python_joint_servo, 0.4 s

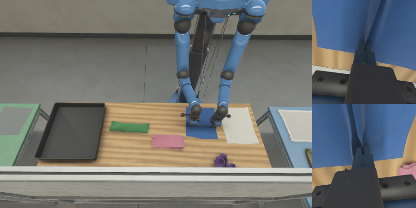R joints -14 20 73 -1 -89 -76, 556 -98 23, 6 0 -100, 100 1 6, 2. L joints -16 21 70 -1 -89 -73, 561 82 24, 6 0 -100, -100 -1 -6, 2. Torso joints 786. Base. Camera 1160 -380 1278, -54 0 -84, -2 100 1
right.servo_j([-0.249, 0.343, 1.270, -0.012, -1.553, -1.331])
right.gripper.move(0.002)
left.servo_j([-0.279, 0.374, 1.226, -0.017, -1.545, -1.282])
left.gripper.move(0.002)
torso.move(0.786)
base.move(0.000, 0.000, 0.000)

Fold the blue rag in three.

right.servo_j([-0.284, 0.188, 1.558, -0.049, -1.567, -1.301])
right.gripper.move(0.001)
left.servo_j([-0.312, 0.214, 1.525, -0.059, -1.558, -1.253])
left.gripper.move(0.000)
